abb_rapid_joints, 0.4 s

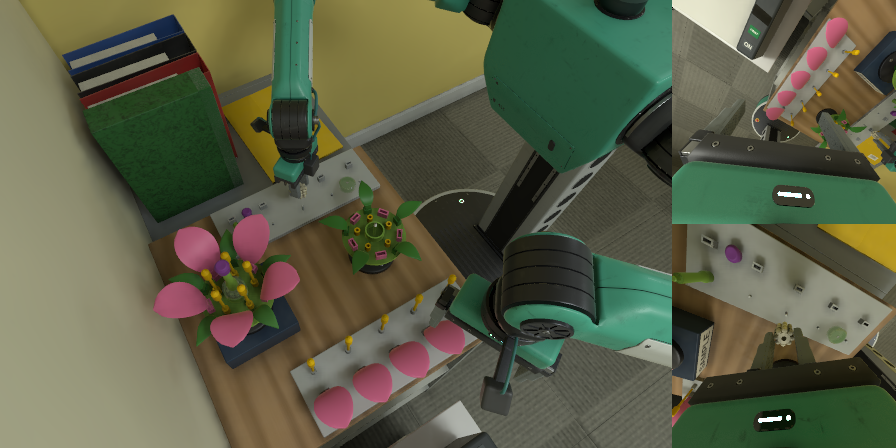R joints 103 36 -114 99 -82 72 114, 600 -171 922, 1 1 -100, -81 -59 -1, 29. L joints 122 53 -104 97 -70 99 -112, 575 318 1159, 0 0 -100, 42 -91 0, 110. Torso joints 610. Base. Camera 799 349 1716, -24 -43 -87, -87 50 -1
T_ROB_R: MoveAbsJ [103.2,35.8,-113.6,99.1,-82.1,72.2,114.1], vmax, fine, tool0;
T_ROB_R: g_MoveTo 28.9;
T_ROB_L: MoveAbsJ [121.7,52.5,-103.9,96.7,-69.7,99.1,-111.7], vmax, fine, tool0;
T_ROB_L: g_MoveTo 110.0;
Set_torso [610.3];
Set_base [0.0,0.0,0.0];

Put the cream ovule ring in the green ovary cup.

T_ROB_R: MoveAbsJ [107.8,28.8,-108.2,103.0,-77.2,77.8,114.4], vmax, fine, tool0;
T_ROB_R: g_MoveTo 0.0;
T_ROB_L: MoveAbsJ [121.7,52.5,-103.9,96.6,-69.7,99.1,-111.7], vmax, fine, tool0;
Set_base [0.2,0.0,0.0];
